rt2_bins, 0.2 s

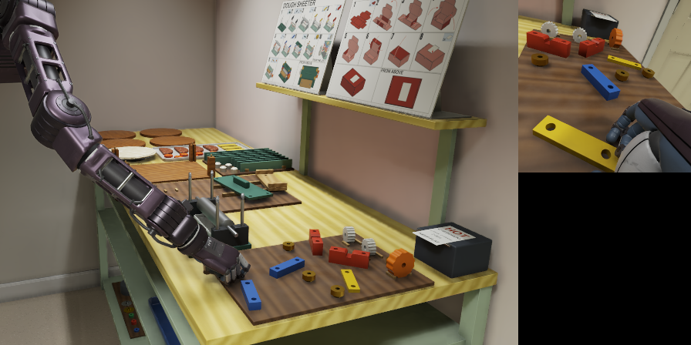R 266 -603 7, 35 24 -91, 57 -82 0, 20, tips 14 16 90, 14 62 91, 5 37 62, -9 34 56, -18 33 50. Base. Camera -346 -1313 486, 68 69 -26, 72 -69 3

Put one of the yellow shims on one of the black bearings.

0 128 128 128 128 128 128 214 129 130 128 128 126 128 128 128 128 128 128 128 128 128 128 128 128 128
